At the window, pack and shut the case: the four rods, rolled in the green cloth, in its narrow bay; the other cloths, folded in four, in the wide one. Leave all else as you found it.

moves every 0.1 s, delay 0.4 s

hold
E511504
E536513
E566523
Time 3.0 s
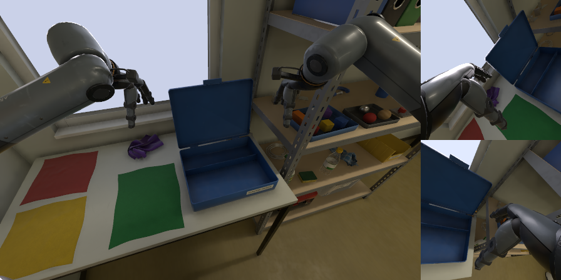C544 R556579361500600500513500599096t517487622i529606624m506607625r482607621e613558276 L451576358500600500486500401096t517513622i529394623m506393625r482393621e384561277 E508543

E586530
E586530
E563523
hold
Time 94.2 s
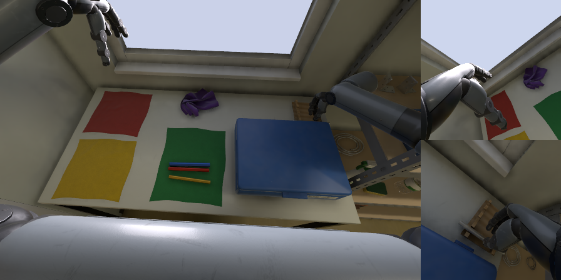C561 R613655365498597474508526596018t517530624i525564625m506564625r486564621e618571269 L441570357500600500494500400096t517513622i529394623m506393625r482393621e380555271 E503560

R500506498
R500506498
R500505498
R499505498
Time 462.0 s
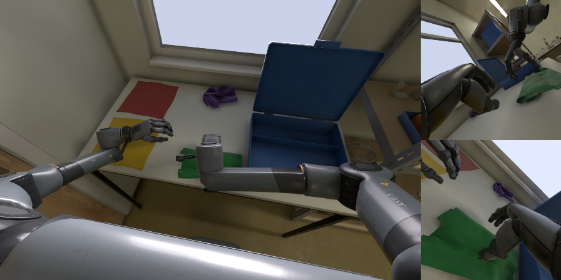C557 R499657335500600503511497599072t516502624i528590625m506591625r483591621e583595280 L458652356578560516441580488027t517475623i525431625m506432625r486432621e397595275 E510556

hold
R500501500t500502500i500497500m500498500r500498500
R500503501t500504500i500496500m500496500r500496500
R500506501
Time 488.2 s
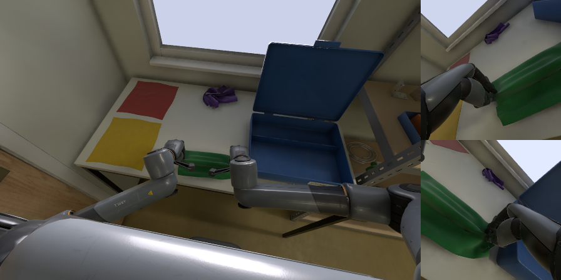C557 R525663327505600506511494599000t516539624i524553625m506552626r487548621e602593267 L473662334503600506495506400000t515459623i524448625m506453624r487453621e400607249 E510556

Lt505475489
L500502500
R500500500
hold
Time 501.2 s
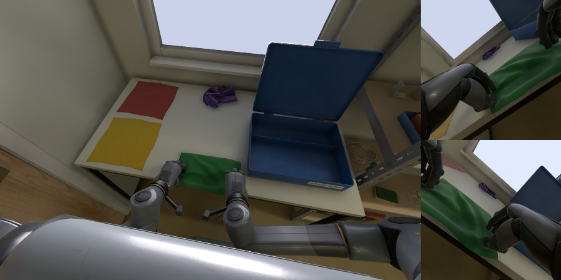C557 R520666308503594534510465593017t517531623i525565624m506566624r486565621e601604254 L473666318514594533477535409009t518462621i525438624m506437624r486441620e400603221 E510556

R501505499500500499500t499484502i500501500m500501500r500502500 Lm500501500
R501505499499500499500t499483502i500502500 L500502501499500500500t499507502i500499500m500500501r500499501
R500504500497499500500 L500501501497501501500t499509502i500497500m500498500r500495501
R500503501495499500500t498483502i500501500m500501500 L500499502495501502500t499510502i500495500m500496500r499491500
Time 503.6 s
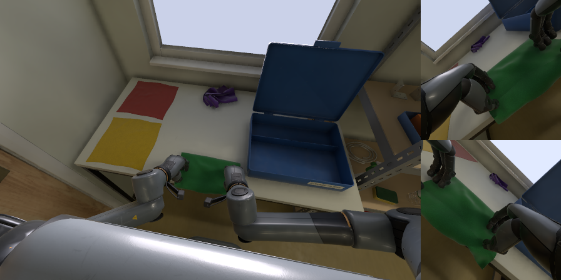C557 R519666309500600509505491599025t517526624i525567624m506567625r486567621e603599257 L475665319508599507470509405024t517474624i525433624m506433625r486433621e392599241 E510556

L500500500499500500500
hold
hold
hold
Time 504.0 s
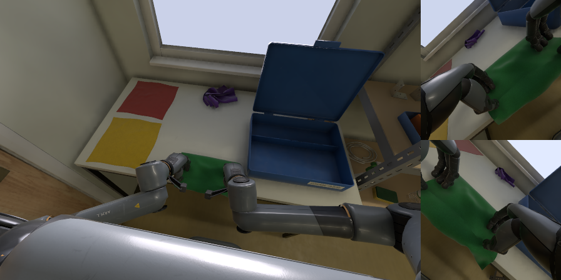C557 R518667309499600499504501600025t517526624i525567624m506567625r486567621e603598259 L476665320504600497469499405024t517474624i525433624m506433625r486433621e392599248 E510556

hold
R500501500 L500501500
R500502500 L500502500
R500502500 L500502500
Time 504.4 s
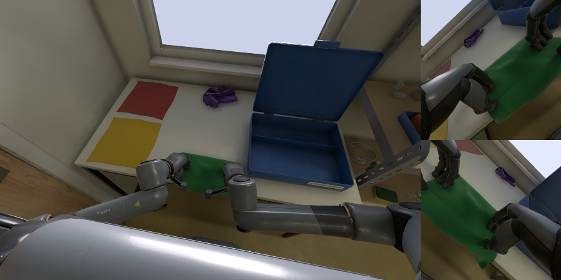C557 R518666309498600499503501600025t517526624i525567624m506567625r486567621e603598259 L476665320504600496469498405024t517474624i525433624m506433625r486433621e392599248 E510556

L500502500
R500501500 L500502500
R500502500 L500502500
R500502500 L500502499
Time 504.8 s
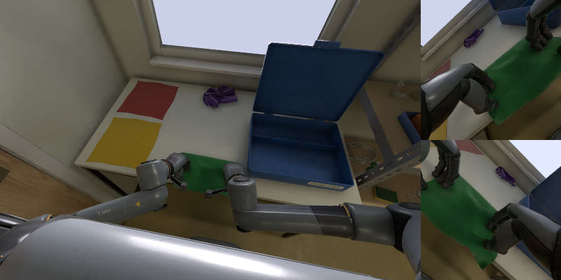C557 R518667310498600499504501600025t517526624i525567624m506567625r486567621e603598259 L476666320505600496469498405024t517474624i525433624m506433625r486433621e392599248 E510556

hold
hold
Rt500499500i500501500m500501500r500501500 Lt500501500m500498501r500499500
R500502498t500493500i501508500m500507500r499507500 L500502499t500507500i501494501m500492501r499493500
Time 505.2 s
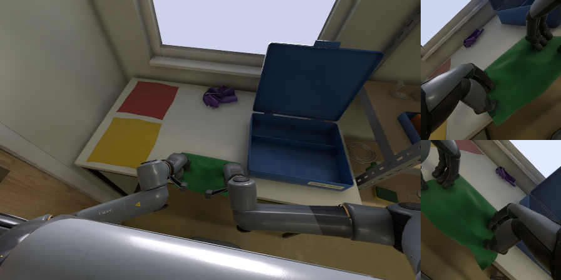C557 R518667310498600499503501600024t517526624i525567624m506567624r486567621e603598259 L476666320505600497469498405024t517474624i525433624m506433624r486433621e393600248 E510556

R500502497t500485500i501515500m500512500r499511500 L499502497t500514499i501488500m500484500r499489500
R500502496t500477499i502522499m500517500r499512500 L499502496t500522499i502483500m500477500r499485500
R501502497t500476499i502522499m500518500r499513500 L498502497t500520499i502482499m500474499r499487500
R501502497t500488500i502517499m500516500r499510500 L498502497t500509500i501489500m500479499r499490500
R500502498t500499500i501511499m500512500 L499502497t500501500i500496500m500485499
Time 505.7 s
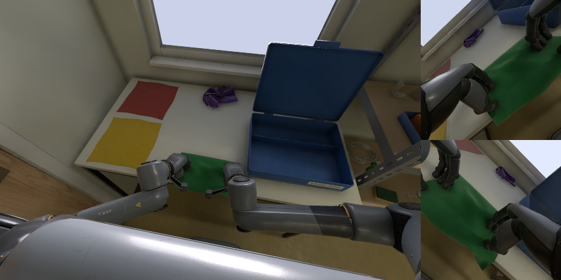C557 R518667310498600499503501600027t517525623i525569624m506569624r485569621e603598259 L476666320504600497469498405026t517475624i525432624m506433624r485431621e393600248 E510556

R500502498t500505501i500505500 L499501498t500498501i500502501m500495501r500499500
R500501498i500501500 L499501498t500493501i499506501m500506502r500504500
R501501497i500497500m500501500 L499501497t500488500i499509500m500510501
R501501497t500501500i499493501m500499501 L499502496t500499500i500499500m500507501r500499500
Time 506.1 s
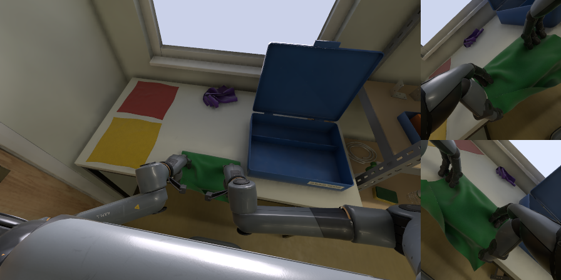C557 R518667308498600499503501600072t517501623i528593624m506587624r484585621e603599259 L475666318505600497469498405070t517496623i527413624m506407623r484415621e392599247 E510556

R500501497i499492501m500497501 L499502496t500504500m500506501
R500501497i499493501m500495501 L499501496t500499500i500503500m500502501r500501500
R500502496m500494501 L498502496t500503500i500498500m500504501r500499500
R500502496m500494501 L498502497m500504501
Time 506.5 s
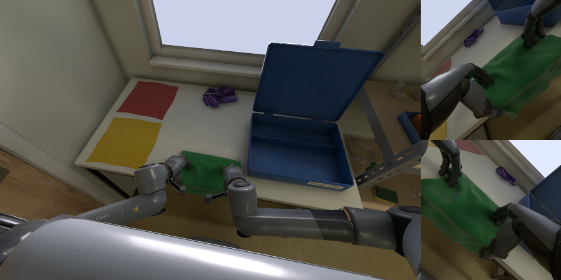C557 R518667307498600499504501600072t517506624i528596624m506594624r484587621e603599258 L475666317505600497469499405062t517490624i527417625m506407624r484416621e392599246 E510556

Rm500494501 L499502498
Lm500504500
Rm500496500
hold
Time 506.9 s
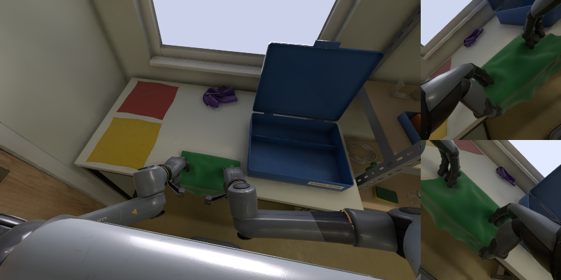C557 R518667306498600500504500600067t517506624i527588625m506591624r484587621e604599257 L474666316505600497469499405059t517490624i527418625m506410624r484415621e391598245 E510556

Rm500497500 L500502499
hold
Lm500500501
hold
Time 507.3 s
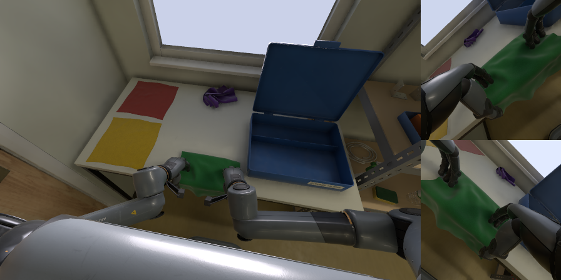C557 R518667305498600500504500600064t517506624i527587625m506587625r484587621e604599257 L474666315505600497469499405063t517493624i527414625m506414624r484414621e391598244 E510556

hold
Rm500499500
hold
Lm500499500
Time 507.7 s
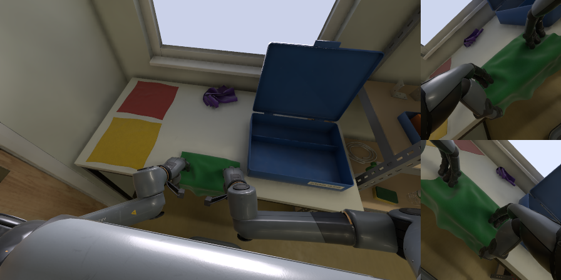C557 R518667305498600500504500600064t517506624i527587625m506586625r484587621e604599257 L474666315504600497469499405063t517493624i527414625m506414624r484414621e391598244 E510556

hold
R501501499 L500500499500500500500t500496500i500503500m500505500r500505500
R501498499m500500501 L499494499502501499500t500490500i499509500m500511500r501510500
R500494500501501500500 L498486501505502498500t500489500i499510500m500512500r501512500
R500490500502501500500 L497479502508503497500t500489500i499510500m500512500r501512500
R499486500503500500500m500501500 L496478503510504495500t500490500i499512500m500510500r501511500
R499483500505500500500m500501499e503496502 L493482506512507494500t500491500i499507500m500505500r501506500
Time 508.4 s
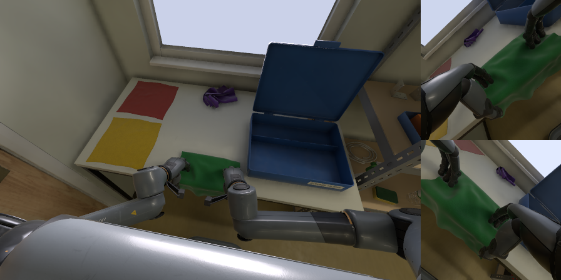C557 R518667305498600499503501600064t517506624i527587625m506586624r484587621e604599257 L474666315504600497469499405062t517493624i527414625m506414625r484414621e391598244 E510556

R498484501506500500500 L491487510512509494500t500497500i499506500m500504500r500504500
R497486502507501499500 L490490514512511494500m500501500
R496489502507501499500 L489491516511512493500t500497499i500505499m500503500
R493491502507501499500 L487493518510512493500t500498500i500501500m500501500
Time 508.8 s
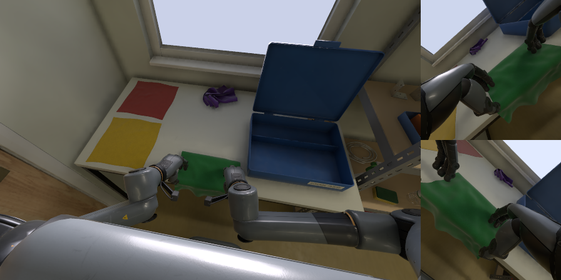C557 R518663305498600502504498600064t517506624i527587625m506586625r484587621e604599256 L473658316509599508465511407035t517480624i526427625m506429625r485429621e388593239 E510556

R492493503507502499500 L488495519510513494500t500498500
R491494504508502499500 L488496520510513494500i500499500
R490495504508502499500 L488496522509513493500
R490496504507503499500 L489497523508513493500
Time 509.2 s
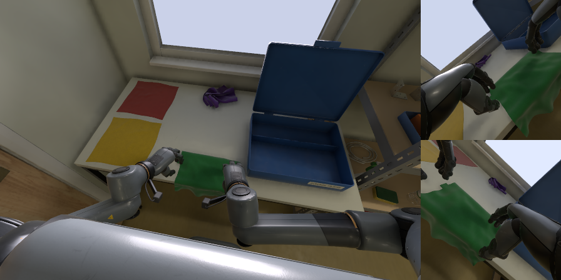C557 R517657306499599512505488599064t517506624i527587625m506587624r484587621e604599257 L469653322521595523453530417026t517476624i525433625m506433625r486433621e385588235 E510556

R489497505507503499500 L490499523508513493500
R488498505507502499500e485506507 L491500523508513493500
R488499504507502499500e485506507 L492501523508514493500
R489500505507502499500e484507506 L493503524507514492500
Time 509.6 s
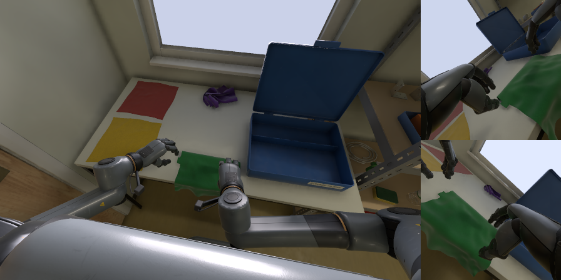C557 R513654308501597523508477597064t517506624i527587625m506587624r484587621e600602258 L465651331535589530442546433024t517474624i525433625m506433625r486433621e385588235 E510556

R488501505507502499500 L494504524507513491500e514517531
R487502506508502499500 L495506525506514491500e517516536
R485503506508502499500 L496508526505514492500
R485504506507502499500 L496509527504514492500
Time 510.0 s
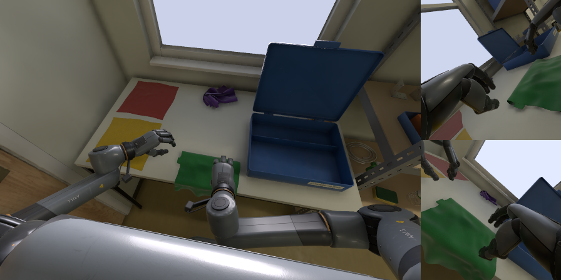C557 R509653310504595532511468594064t517506624i527587625m506587624r484587621e593606260 L462650340548581532436558450024t517474624i525433625m506433625r486433621e387593243 E510556

R485504506506502499500 L497510526503514492500
R487504505506502499500 L497510524502513493500
R490504504505502499500 L498509520501510494500
R493503503503501500500 L499507514501507496500
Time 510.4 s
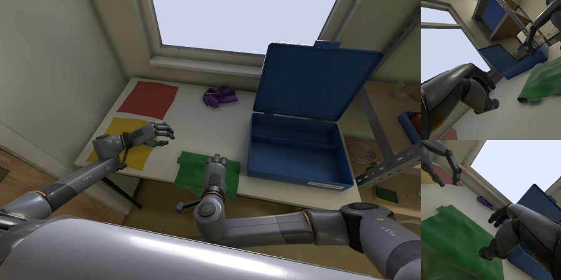C557 R503653313507590544513456589064t517506624i527587625m506587624r484587621e585609262 L459652352566570527436572472024t517474624i525433625m506433625r486433621e395600259 E510556

R495502501502500500500 L500504508500505498500
L500502503500502500500
hold
hold
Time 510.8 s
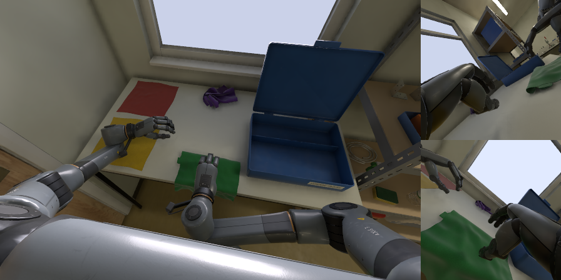C557 R497655316510585551515448584064t517506624i527587625m506587624r484587621e577612263 L459656362578560516441580487024t517474624i525433625m506433625r486433621e410603280 E510556

L499500500
hold
Rt510506501i501506499m500502501
Rt539526497i502519497m500517501r499508500
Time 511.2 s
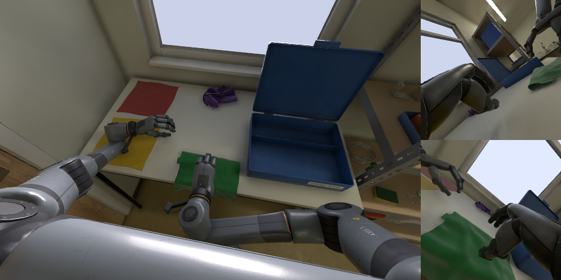C557 R496656316510584553515446583064t517506624i527587625m506587624r484587621e576612263 L459657364580558513442581490024t517474624i525433625m506433625r486433621e416603287 E510556

Rt555551482i504541484m500539496r498526496
Rt545570463i505543479m500556482r496540490
Rt506574454i504532479m500547477r496540483
Rt488551466i502515488m500527481r497531480
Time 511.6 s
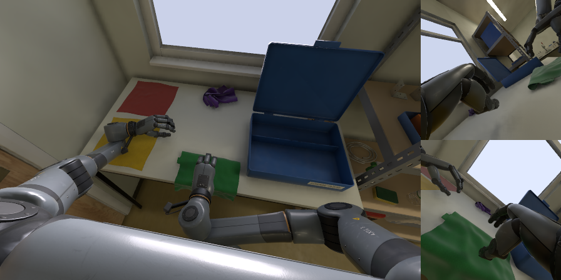C557 R496656316510585553515447583064t519507624i527588625m506588625r484587621e576612263 L459657364580559513442581489024t517474624i525433625m506433625r486433621e416603287 E510556

Rt484525484i501507492r498517486
Rt493507496i501505495m500504496r499510491
Rt505498498r500503497
Rt520490496i500502498m500501499r500502498
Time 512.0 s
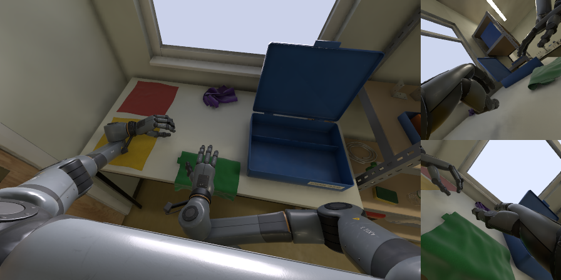C557 R496655316510584553515447583046t578576592i532634605m506642612r480626613e576612263 L459657364580559513442581489024t517474624i525433625m506433625r486433621e416603287 E510556

Rt521489495
Rt519488495
Rt519485495
Rt517485495
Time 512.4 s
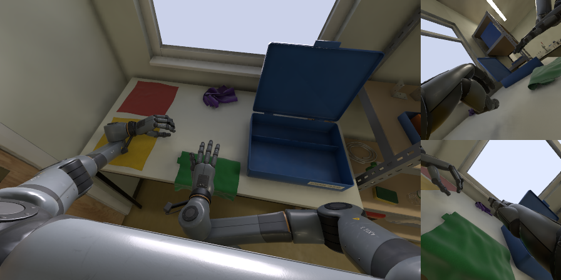C557 R496655316510584553515447583031t564600575i533642597m506653601r478644598e576612263 L459657364580559513442581489024t517474624i525433625m506433625r486433621e416603287 E510556

Rt513487496
Rt513486494
Rt512485494
Rt510487495
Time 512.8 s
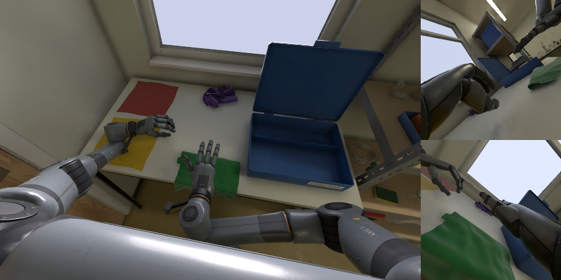C557 R496655316510584553515447583045t588586570i533643597m506653602r478645597e576612263 L459657364580559513442581489024t517474624i525433625m506433625r486433621e416603287 E510556

Rt509486494
Rt509485494
Rt509483493
Rt508481491
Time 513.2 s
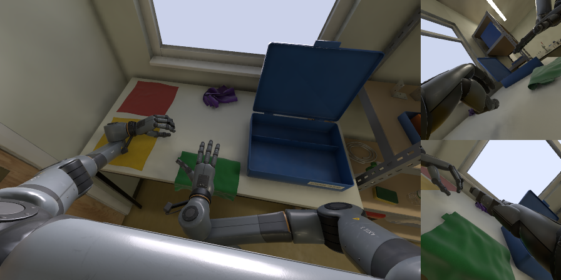C557 R496655316510584553515447583060t603571565i533643597m506653602r478645597e576612263 L459657364580559513442581489024t517474624i525433625m506433625r486433621e416603287 E510556

R499503499t507477489
R499507498499501500500t506476489
R498511496498501500500t504475488
R498515494498501501500t502475487e495503497
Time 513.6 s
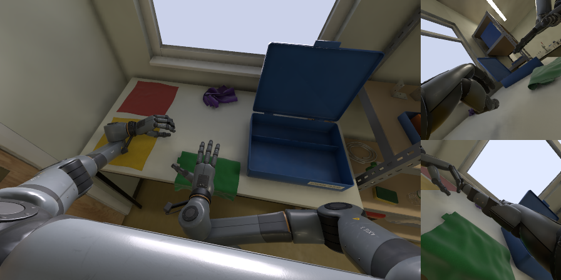C557 R496655316510584553515447583079t616552557i533643597m506653602r478645597e576612263 L459657364580559513442581489024t517474624i525433625m506433625r486433621e416603287 E510556

R497520492497501501500t500479489e494503496
R496523491497501501500t499485492e492505494
R495524491497501501500t499492496
R496523491496501501500t499496498
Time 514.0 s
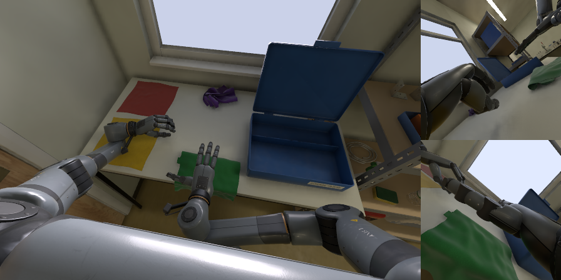C557 R495658315510585551516448584096t624525544i533643597m506653602r478645597e575613262 L459657364580559513442581489024t517474624i525433625m506433625r486433621e416603287 E510556

R496521492t499497498
R497519492497500500500
R497514494t500499500
R498511496498501501500
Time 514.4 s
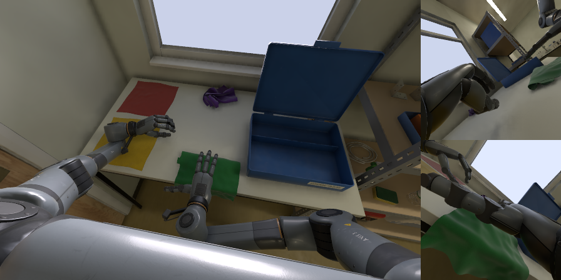C557 R494668312510587548518451586096t624504533i533643597m506653602r478645597e571615259 L459657364580559513442581489024t517474624i525433625m506433625r486433621e416603287 E510556

R499506498
hold
hold
hold
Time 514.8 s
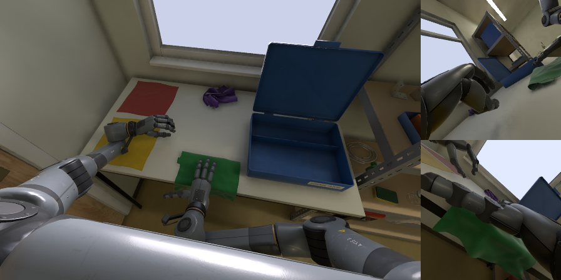C557 R492676308510589544519455587096t623501531i533643597m506653602r478645597e568617256 L459657364580559513442581489024t517474624i525433625m506433625r486433621e416603287 E510556

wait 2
R500500500499500500500
R500501500
R501501499498499500500
R501501499497499501500
R500501500497500501500
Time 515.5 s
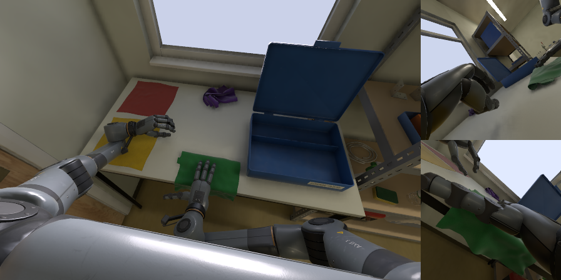C557 R492678308509590543520456588096t624501532i533643597m506653602r478645597e567618256 L459657364580559513442581489024t517474624i525433625m506433625r486433621e416603287 E510556

R500501500497500500500
R500501499498500500500
R501501499498500500500
Re501498503
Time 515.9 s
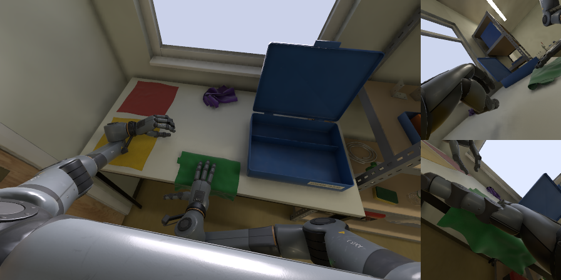C557 R492678307509591541519458589096t624501532i533643597m506653602r478645597e568617256 L459657364580559513442581489024t517474624i525433625m506433625r486433621e416603287 E510556

R500500500
hold
hold
hold
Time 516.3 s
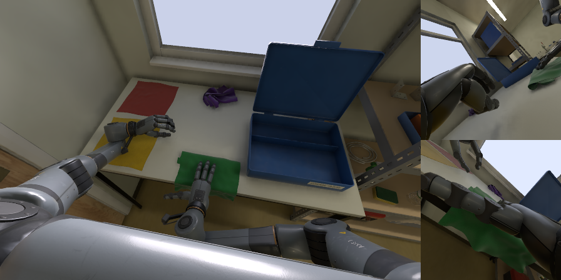C557 R492679307508593537519462591096t624501532i533643597m506653602r478645597e569617256 L459657364580559513442581489024t517474624i525433625m506433625r486433621e416603287 E510556

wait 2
R500501500500500501500
R500502500
R500502501
R500502501
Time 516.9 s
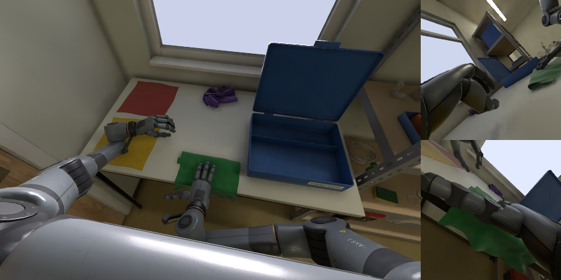C557 R492679307508593537519463591096t624501532i533643597m506653602r478645597e568617256 L459657364580559513442581489024t517474624i525433625m506433625r486433621e417603287 E510556

hold
R500502500
R500502500
R500500500
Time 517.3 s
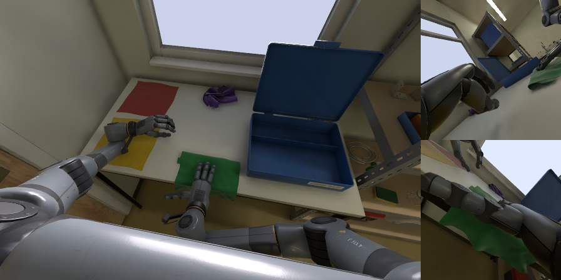C557 R492679307508593536519463591096t624501532i533643597m506653601r478645597e568617256 L459657364580559513442581489024t517474624i525433625m506433625r486433621e417603287 E510556

hold
hold
hold
hold
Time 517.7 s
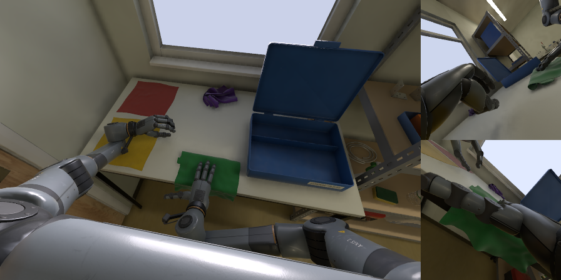C557 R492680307508593537520462591096t624501532i533643596m506654600r478645597e568617256 L459657364580559513442581489024t517474624i525433625m506433625r486433621e417603287 E510556

hold
hold
R501500500
hold
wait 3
